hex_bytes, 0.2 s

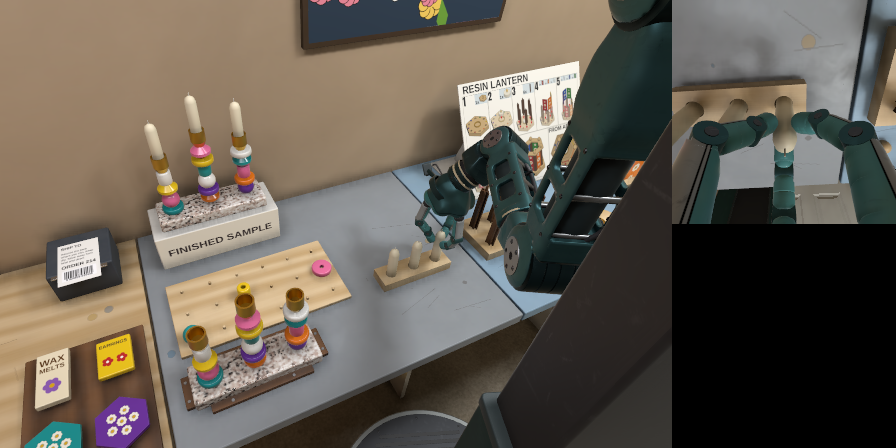R 243 644 659, 1 100 0, 99 -1 -15, 16, tips 0 -15 152, 14 8 152, -15 9 151. Base. Camera 730, 2 68 73, 100 -3 0

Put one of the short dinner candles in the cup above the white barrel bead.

7E37DA67E8008027E3FE080081E7E97D87F17E68237F17E6800800800
